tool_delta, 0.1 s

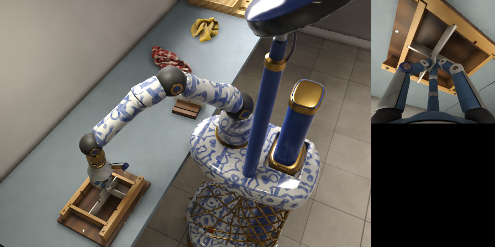R -307 1135 678, 1 100 1, -45 1 -89, 0, tips 0 -10 146, 5 4 146, -5 4 146. Base. Camera 1232, 0 76 65, 100 1 0

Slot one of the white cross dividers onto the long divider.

R500499505500500500536t500527481i470482470m531481469 B500500500
